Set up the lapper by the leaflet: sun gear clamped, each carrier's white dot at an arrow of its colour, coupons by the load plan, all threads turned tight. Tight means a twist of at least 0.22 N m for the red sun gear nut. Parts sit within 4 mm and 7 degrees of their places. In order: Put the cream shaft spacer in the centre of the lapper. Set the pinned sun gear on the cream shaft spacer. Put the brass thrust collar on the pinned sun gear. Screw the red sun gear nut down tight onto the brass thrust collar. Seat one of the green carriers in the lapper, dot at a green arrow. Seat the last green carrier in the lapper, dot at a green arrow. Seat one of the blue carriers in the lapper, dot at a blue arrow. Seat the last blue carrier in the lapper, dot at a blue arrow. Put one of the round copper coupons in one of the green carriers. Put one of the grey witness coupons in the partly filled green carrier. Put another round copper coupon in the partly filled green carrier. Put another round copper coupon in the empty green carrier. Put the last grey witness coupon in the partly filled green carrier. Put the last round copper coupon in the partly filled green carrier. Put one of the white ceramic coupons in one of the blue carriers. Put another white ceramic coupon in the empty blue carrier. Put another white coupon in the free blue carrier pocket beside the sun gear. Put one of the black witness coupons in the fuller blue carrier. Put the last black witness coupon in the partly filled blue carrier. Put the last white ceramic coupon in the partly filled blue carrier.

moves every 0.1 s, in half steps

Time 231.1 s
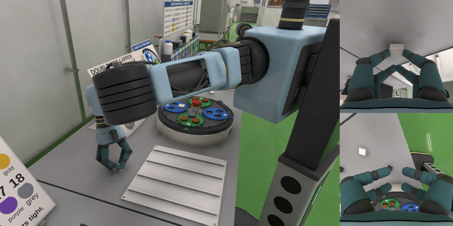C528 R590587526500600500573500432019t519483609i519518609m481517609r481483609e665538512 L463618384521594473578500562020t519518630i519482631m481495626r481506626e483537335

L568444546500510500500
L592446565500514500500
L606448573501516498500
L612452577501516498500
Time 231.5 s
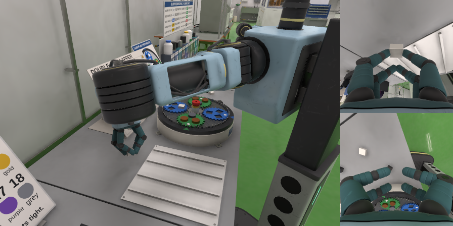C528 R590587526500600500573500432019t519483609i519518609m481517609r481483609e665538512 L475609393519594472583501556020t519518630i519482631m481495626r481506626e482537337

L614454578499516497500
L616456579499516497500e455508575
L616458579499516497500e450504591
L619460578501516498500
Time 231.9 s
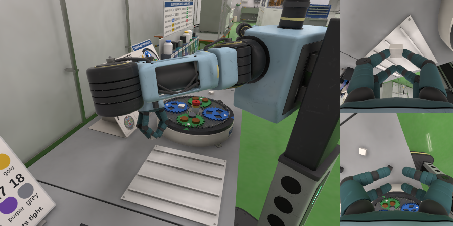C528 R590587526500600500573500432019t519483609i519518609m481517609r481483609e665538512 L493601406516594470587500549020t519518630i519482631m481494626r481506626e476538347

L619462578500514500500
L620464577500514500500
L621468578501514498500
L622476576501516498500
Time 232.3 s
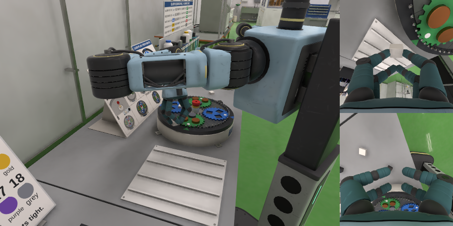C528 R590587526500600500573500432019t519483609i519518609m481517609r481483609e665538512 L512596419513594469591501541020t519518630i519482631m481494626r481506626e469539369

L625482575499516497500e505504671
L628490575499516497500e521506671
L629496573501516498500e539506668
L629500573502516497500e557512661
